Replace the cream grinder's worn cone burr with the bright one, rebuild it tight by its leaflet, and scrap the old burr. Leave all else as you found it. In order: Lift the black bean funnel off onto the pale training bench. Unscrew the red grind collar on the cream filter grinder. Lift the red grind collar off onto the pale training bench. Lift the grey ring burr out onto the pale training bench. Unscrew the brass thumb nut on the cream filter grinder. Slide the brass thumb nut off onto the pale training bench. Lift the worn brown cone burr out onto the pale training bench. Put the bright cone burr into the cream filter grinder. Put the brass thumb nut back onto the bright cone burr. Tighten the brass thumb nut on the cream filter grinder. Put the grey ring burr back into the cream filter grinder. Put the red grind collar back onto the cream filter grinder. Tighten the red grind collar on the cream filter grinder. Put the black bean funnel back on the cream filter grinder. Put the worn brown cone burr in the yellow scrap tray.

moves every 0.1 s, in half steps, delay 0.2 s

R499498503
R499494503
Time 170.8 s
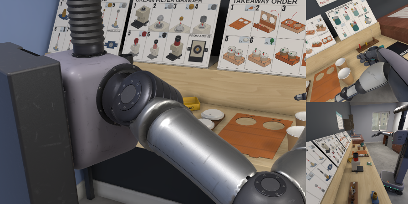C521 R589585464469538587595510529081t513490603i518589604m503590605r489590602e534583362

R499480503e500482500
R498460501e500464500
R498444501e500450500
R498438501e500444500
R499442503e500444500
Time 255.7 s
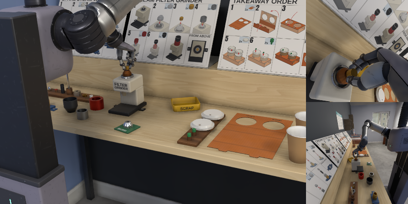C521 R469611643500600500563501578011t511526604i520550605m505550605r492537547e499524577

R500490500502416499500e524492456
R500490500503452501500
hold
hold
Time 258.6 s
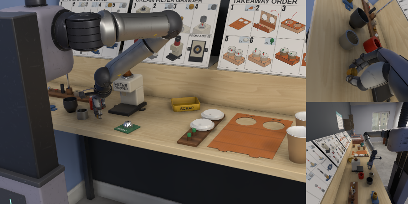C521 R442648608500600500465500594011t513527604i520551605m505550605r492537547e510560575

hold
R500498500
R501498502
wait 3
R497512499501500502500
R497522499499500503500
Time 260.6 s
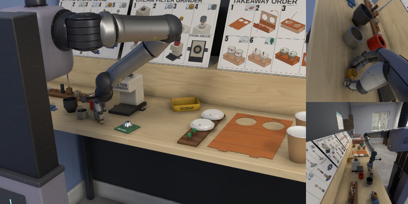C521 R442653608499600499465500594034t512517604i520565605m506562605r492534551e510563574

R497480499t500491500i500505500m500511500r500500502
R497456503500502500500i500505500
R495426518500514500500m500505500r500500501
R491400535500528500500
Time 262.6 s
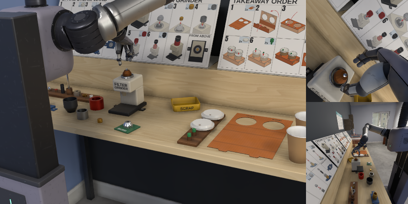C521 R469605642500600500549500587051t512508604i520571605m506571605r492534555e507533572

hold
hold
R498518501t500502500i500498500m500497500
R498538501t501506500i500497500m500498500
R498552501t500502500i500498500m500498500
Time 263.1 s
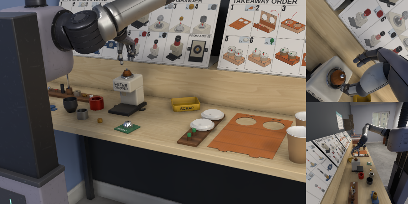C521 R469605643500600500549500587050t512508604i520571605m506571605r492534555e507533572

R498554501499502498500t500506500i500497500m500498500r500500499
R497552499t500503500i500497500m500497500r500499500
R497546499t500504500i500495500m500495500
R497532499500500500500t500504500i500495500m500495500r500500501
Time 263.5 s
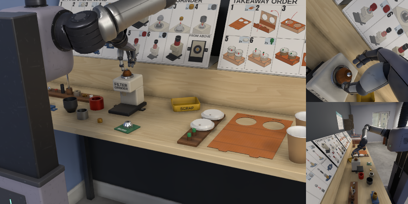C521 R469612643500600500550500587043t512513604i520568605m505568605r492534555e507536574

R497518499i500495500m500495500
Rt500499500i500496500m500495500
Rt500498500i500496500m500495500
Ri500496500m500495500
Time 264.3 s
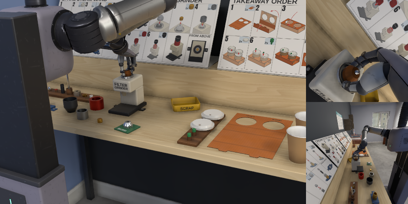C521 R469617643500600500550500587033t512514604i520559605m505560605r492534556e507539576

Rt501516498i499494499m500492498
R498494501t501518496i499492498m499492497r500500497
R498478501t501515497
R498460501t501512498i500493499m500493498r500500498
R497440499t501513497i500493498m500493498r500500498
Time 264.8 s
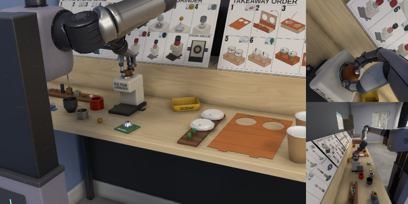C521 R469617643500600500550500587031t513515605i520559605m505559605r492534554e507539576

R502436495t501512498i500494499r500500498e507472475
R523446477i499493498r500500498
R549466457t501515497m500493498r500500498
R568504437t501517496i499492498m500492497r500500498
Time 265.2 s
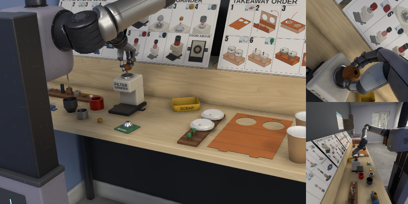C521 R469609642500600500550500587030t513516604i520558605m505558605r492534551e508534572

R578542428r500501498
R571580429r500501498e545552423
R560604434
R550620441
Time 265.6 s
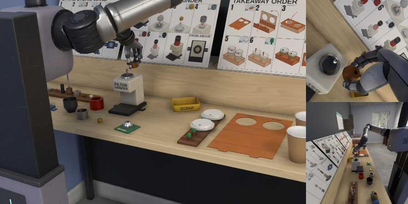C521 R480610634500600500550500587029t513516604i520558605m505558605r492534549e515537559

R543626444r500501499
R537630446e516570473
R533628450e513570479
R527614457e509568485
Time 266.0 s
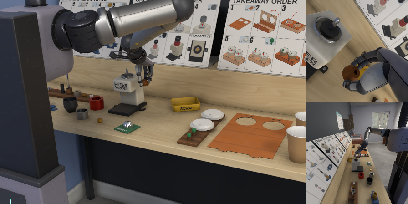C521 R488628625500600500550500587029t513516604i520558605m505558605r492535547e519547553

R520594465
R512562477
R505532487
hold
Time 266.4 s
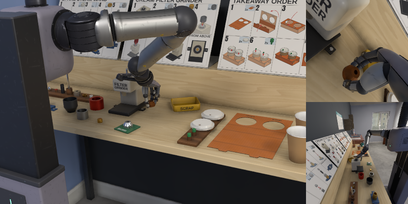C521 R492644619500600500550500587029t513516604i520558605m505558605r492536547e519555552

hold
hold
hold
R501510502
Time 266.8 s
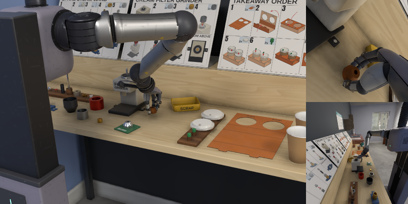C521 R493648617500600500550500587029t513516604i520558605m505558605r492536547e520557551

R503522503
R503526503
R501524502t501513497i499494498m500494498
Rt500504500i500498500m500498500
Rt500499500i500501500m500501500
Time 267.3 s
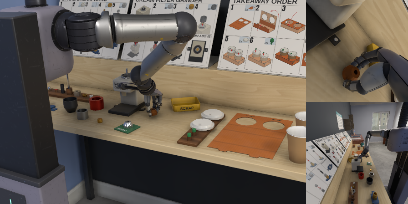C521 R494652617500600500550500587029t513516604i520558605m505558605r492536547e519559553

Rt500498500i500502500m500502500
Rt500497500i500503500m500503500
Rt500496500i500504500m500504500
Rt500490500i500510500m500513500r500499504
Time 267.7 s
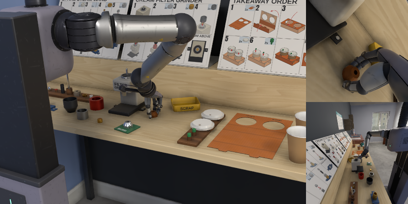C521 R494653617500600500550500587032t512514604i520560605m505559605r492536547e519559553

Rt500489500i500510500m500514500
Rt500491500i500510500m500513500r500499504
R498498501t500499500i500504500m500508500r500499505
R498478501t500503500m500506500
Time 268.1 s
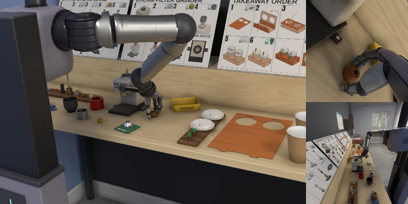C521 R494653617500600500550500587053t512505604i520569605m505571605r492535550e519559553

R498454501
R490442491500512500500m500498500r500500502
R479446478500526500500m500495500r500500501
R468458466500540500500m500494500
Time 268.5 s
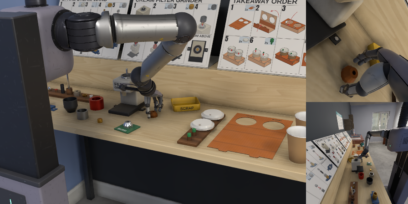C521 R494649617500600500550500587056t512506604i520572605m506578605r492534555e519557552

R462466460500548500500
R459472457500550500500e495514518
R457476458500550500500e493516525
R456480456500550500500e492522527
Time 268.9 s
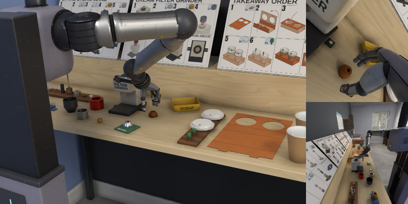C521 R489643612500600500566500575053t512507604i520572605m505572605r492534555e519556552

R456482454499550498500
R456486454499552498500
R456488454499552498500
R456488454500552500500
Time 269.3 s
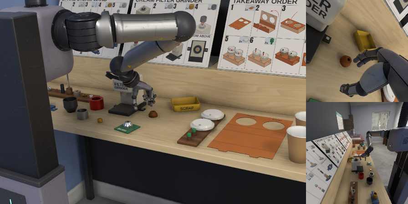C521 R484640607500600501582500557053t512507604i520572605m505572605r492534555e519558555

R453490453500550500500
R453490453500550500500
R454492455498550501500e475524548
R458492460498546501500e477512547
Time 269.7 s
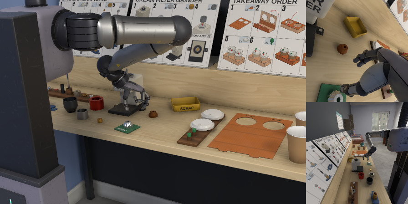C521 R476638598500600501596500529053t512507604i520572605m505572605r492534555e515564563

R466494467499538498500e474500551
R476496476499526498500e483496536
hold
hold
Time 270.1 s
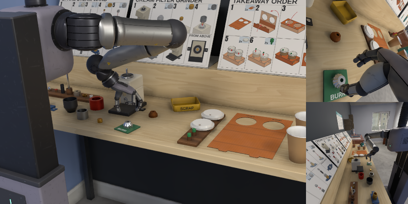C521 R471637593500600500600500508053t512507604i520572605m505572605r492534555e513566569

hold
hold
hold
R501522502t500501500i500499500e495500509
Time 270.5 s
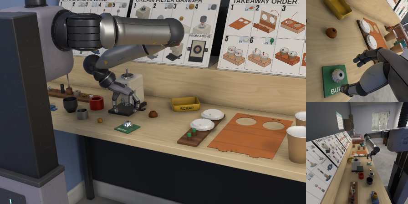C521 R469637591500600500600500502053t512507604i520572605m505572605r492534555e511565572

R505544502t500506500i499496500m500497500r500500499e488500518
R505560502t500503500i500497500r500500501e485500526
R505564502t500505500i500497500r500500499e481502530
R503560501i500497500m500497500r500500501e481510526
R500552500t500504500i500495500m500495500
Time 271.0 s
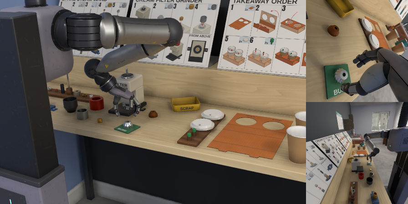C521 R470643591500600500600500502046t512510604i520569605m505569605r492534555e509566575

R500536500t500504500i500495500
Rt500504500i500495500m500495500
R500508500t500504500i500495500m500495500
Rt500504500i500495500m500495500
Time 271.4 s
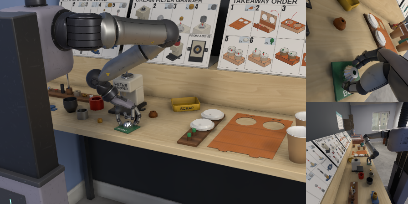C521 R471651591500600500600500502037t513514604i520564605m505565605r492534556e507568577

Rt500504500i500495500m500495500
Rt500501500i500495500m500495500
Rt500506499i500498499m500498499r500500499
Rt501513497i499496498m500496498r500500497
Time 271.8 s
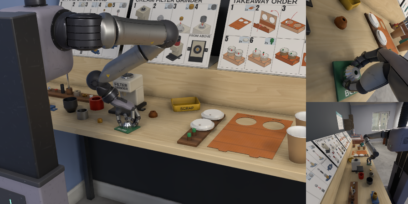C521 R471651591500600500600500502032t513515605i520559606m505559605r492534556e507567577

R497500499t501520495i499494498m500494497
hold
R500496500i499492499m500493498r500500498
R498486501t501516497m499492498r500500498
R498470505r500500498
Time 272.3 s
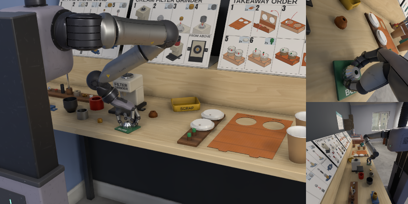C521 R471651591500600500600500502029t513518604i520559605m505560605r492534553e507568577

R497446523500498500500i499491498r500500498
R493424544500494500500
R492406565500492500500r500500498
R491396578500490500500
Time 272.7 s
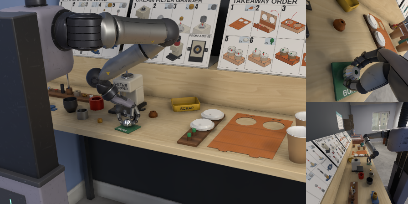C521 R471647593500600500600500502029t513518604i520559605m504559605r492534551e508563577

R490390585500488500500r500501498e486406517
R491388589500488500500e482406514
R490390592500488500500
R492392595500488500500
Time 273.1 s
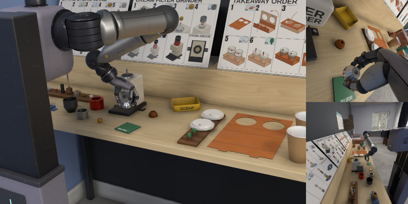C521 R470633603500600500600500507029t512518604i520559605m504559605r492534549e507554579

R494396599500486500500r500501499
R494404605500486500500
R497420615500484500500
R499440621500482500500
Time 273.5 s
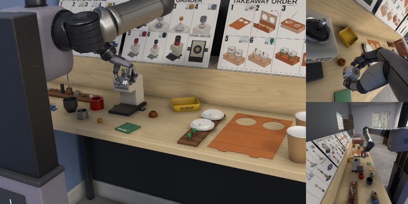C521 R469617618500600500599500513029t513518604i520559605m504559605r492535548e504542581

R500470609500482500500
R502496589502486499500
R502508558502490499500
hold
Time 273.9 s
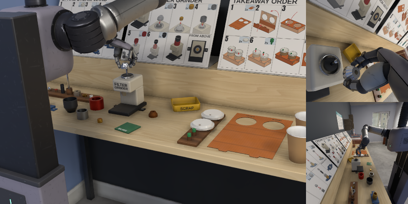C521 R469606637500600499597500523029t513518604i520559605m504559605r492536547e498537585

hold
hold
hold
hold
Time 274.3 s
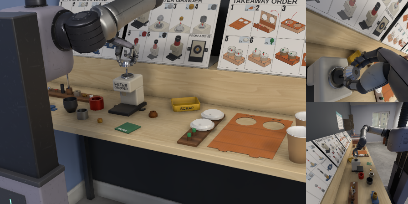C521 R469608643500600500597500526029t513518604i520559605m504559605r492536547e497538587

R497502499
R499506498
R499514498e502514504
R499520498e503518503
R497530499
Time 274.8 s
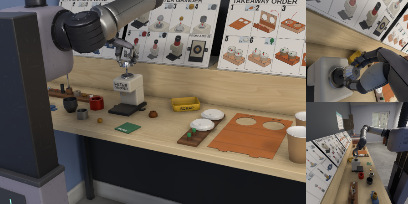C521 R469609643500600500597500526029t513518604i520559605m504559605r492536547e497538587

R497538499
R497540499
R497536499
R499524498
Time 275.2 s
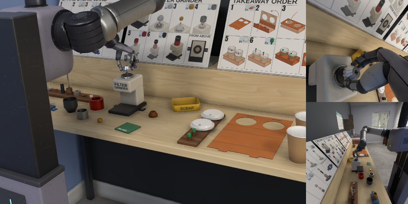C521 R469613643500600500597500526029t513518604i520559605m504559605r492536547e497541588

hold
hold
hold
hold
